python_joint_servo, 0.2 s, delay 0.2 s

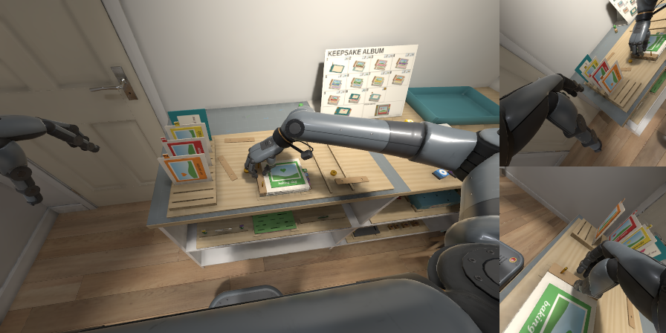R joints 55 68 -65 116 103 -50 -40, 487 -96 65, -2 3 -100, 2 100 2, 14, tips 17 32 123, 25 62 124, 6 62 124, -13 40 66. L joints 67 146 -64 136 -48 46 164, 373 294 307, 0 1 -100, -94 34 0, 96, tips 17 13 122, 29 -106 123, 6 -107 125, -18 -107 121. Torso joints 675. Base. Head -8 52. Camera 125 -10 573, 61 -9 -79, -14 -99 0
right.servo_j([0.967, 1.181, -1.132, 2.023, 1.799, -0.880, -0.691])
right.gripper.move(0.014)
right.move_thumb(0.017, 0.032, 0.123)
right.move_index(0.025, 0.062, 0.124)
right.move_middle(0.006, 0.062, 0.124)
right.move_ring(-0.013, 0.040, 0.066)
left.servo_j([1.168, 2.544, -1.118, 2.379, -0.843, 0.805, 2.858])
left.gripper.move(0.096)
left.move_thumb(0.017, 0.013, 0.122)
left.move_index(0.029, -0.106, 0.123)
left.move_middle(0.006, -0.107, 0.125)
left.move_ring(-0.018, -0.107, 0.121)
torso.move(0.675)
base.move(0.000, 0.000, 0.000)
head.move(-0.139, 0.906)

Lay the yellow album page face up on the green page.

right.servo_j([1.078, 1.246, -1.123, 2.125, 1.706, -0.849, -0.328])
right.move_middle(0.006, 0.062, 0.125)
right.move_ring(-0.013, 0.041, 0.066)
left.servo_j([1.167, 2.543, -1.121, 2.379, -0.844, 0.802, 2.857])
torso.move(0.676)
